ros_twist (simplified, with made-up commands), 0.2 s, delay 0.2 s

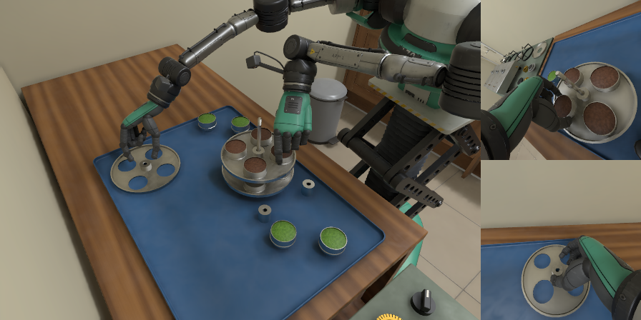R 773 -171 869, 16 46 -87, 94 -34 -1, 27, tips 15 18 124, 15 76 126, 6 44 74, -10 40 66, -21 39 59. L 489 23 920, 0 1 -100, -64 -77 0, 31, tips 15 -15 124, 15 -76 125, 6 -45 63, -10 -42 56, -22 -42 51. Camera 814 461 1410, -32 -64 -69, -89 45 -1

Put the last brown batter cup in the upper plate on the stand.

right_twist: {linear: {x: 0.000, y: 0.000, z: 0.000}, angular: {x: 0.00, y: 0.00, z: 0.00}}
right_gripper: {position: 0.026}
right_thumb: {thumb_x: 0.000, thumb_y: 0.000, thumb_z: 0.000}
right_index: {index_x: 0.000, index_y: 0.000, index_z: 0.000}
right_middle: {middle_x: 0.000, middle_y: 0.000, middle_z: 0.000}
right_ring: {ring_x: 0.000, ring_y: 0.000, ring_z: 0.000}
right_little: {little_x: 0.000, little_y: 0.000, little_z: 0.000}
left_twist: {linear: {x: 0.000, y: 0.000, z: 0.000}, angular: {x: 0.00, y: 0.00, z: 0.00}}
left_gripper: {position: 0.034}
left_thumb: {thumb_x: -0.001, thumb_y: 0.039, thumb_z: 0.001}
left_index: {index_x: -0.002, index_y: -0.041, index_z: 0.002}
left_middle: {middle_x: 0.000, middle_y: 0.000, middle_z: 0.000}
left_ring: {ring_x: 0.000, ring_y: 0.008, ring_z: 0.000}
left_little: {little_x: 0.000, little_y: 0.000, little_z: 0.000}
